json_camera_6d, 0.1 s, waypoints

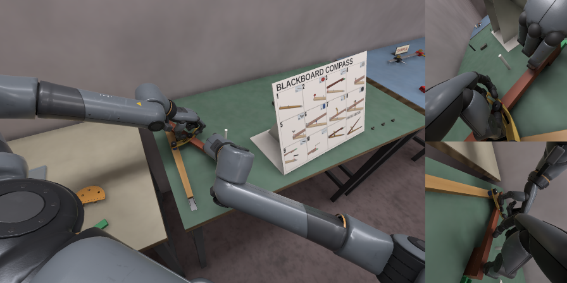R 32 44 655, 34 24 91, -69 -59 42, 35, tips 17 11 124, 27 81 125, 6 44 75, -13 40 67. L -83 -23 730, -1 67 75, -82 42 -39, 16, tips 17 -24 107, 26 -69 109, 6 -44 75, -13 -40 67. Base. Head 25 49. Camera 569, 0 -66 -75
{"right": {"position": [0.032, 0.044, 0.655], "rotation": [-0.633, 0.773, 0.034, -0.694, -0.587, 0.416], "gripper": 0.035, "thumb": [0.017, 0.011, 0.124], "index": [0.027, 0.081, 0.125], "middle": [0.006, 0.044, 0.075], "ring": [-0.013, 0.040, 0.067]}, "left": {"position": [-0.083, -0.023, 0.730], "rotation": [0.575, 0.613, -0.542, -0.818, 0.425, -0.387], "gripper": 0.016, "thumb": [0.017, -0.024, 0.107], "index": [0.026, -0.069, 0.109], "middle": [0.006, -0.044, 0.075], "ring": [-0.013, -0.040, 0.067]}, "base": [0.000, 0.000, 0.000], "head": [0.433, 0.850]}

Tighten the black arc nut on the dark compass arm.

{"right": {"position": [0.036, 0.051, 0.665], "rotation": [-0.641, 0.767, 0.025, -0.690, -0.590, 0.418], "gripper": 0.035, "thumb": [0.023, 0.011, 0.124], "index": [0.027, 0.083, 0.125], "middle": [0.006, 0.044, 0.075], "ring": [-0.013, 0.041, 0.067]}, "left": {"position": [-0.085, -0.023, 0.733], "rotation": [0.889, 0.344, -0.303, -0.458, 0.666, -0.588], "gripper": 0.016, "thumb": [0.017, -0.023, 0.108], "index": [0.026, -0.069, 0.109], "middle": [0.006, -0.044, 0.075], "ring": [-0.013, -0.040, 0.067]}, "base": [0.000, 0.000, 0.000], "head": [0.420, 0.850]}
